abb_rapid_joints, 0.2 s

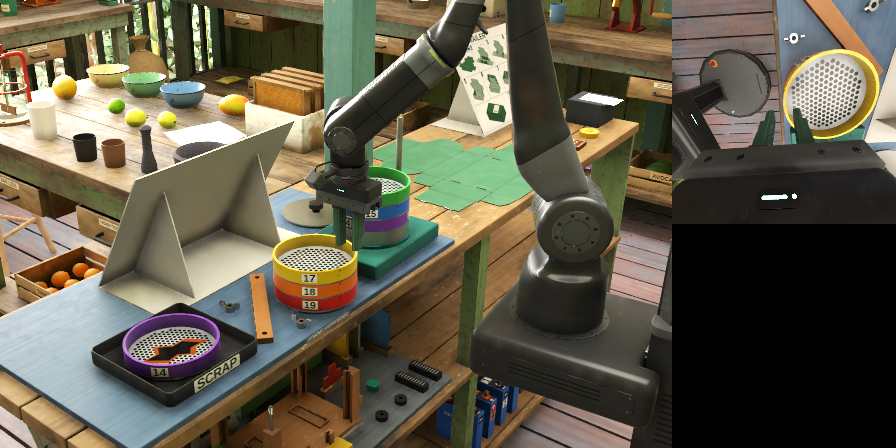R joints -25 26 107 0 47 119, 424 96 150, 0 0 -100, 100 -7 0, 25. Torso joints 528. Camera -261 1218 796, 49 -77 -42, -84 -54 0
MoveAbsJ [-24.7,25.9,107.3,-0.2,47.1,118.7], vmax, fine, tool0;
g_MoveTo 25.4;
Set_torso [527.8];

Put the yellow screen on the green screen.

MoveAbsJ [-24.7,26.3,107.6,0.0,46.3,118.6], vmax, fine, tool0;
